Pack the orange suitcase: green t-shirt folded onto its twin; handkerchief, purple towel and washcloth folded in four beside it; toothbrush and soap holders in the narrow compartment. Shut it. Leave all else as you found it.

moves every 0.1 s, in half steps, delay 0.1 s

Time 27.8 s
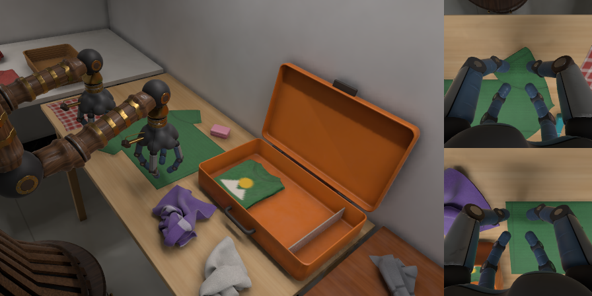C537 R462694473500600500510500599050t500465679i535500679m500535679r465500679e396635393 L401694517500600500401500510050t500535679i534500679m500466679r466500679e328628443

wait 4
R497498500
hold
hold
hold
R499504499 L499504501500494500500
R499510499 L499510501500486500500
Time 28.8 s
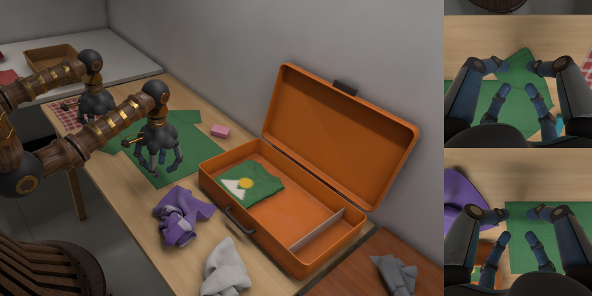C537 R462694473500600500510500599050t500465679i535500679m500535679r465500679e396635393 L401694517500600500401500510050t500535679i534500679m500466679r466500679e328628443

R497516500 L499518499500476500500
R497520500 L499522499500470500500
R497522500 L500522500500468500500e521492484
R499524499 L500522500501466499500
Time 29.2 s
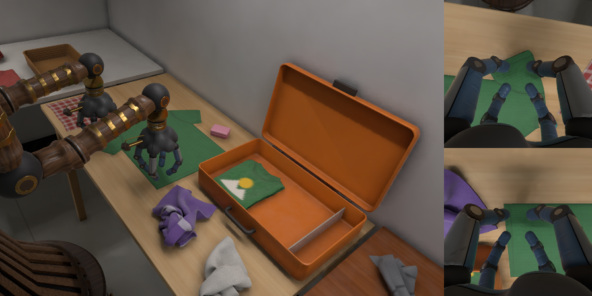C537 R462698473500600500510500599050t500465679i535500679m500535679r465500679e396635393 L401698517500600500400500494050t500535679i534500679m500466679r466500679e331627441

R499524499 L499524499501466499500
R497520500 L497522500500470500500
R497516500 L499516499500476500500
R499512501 L499512499501482499500
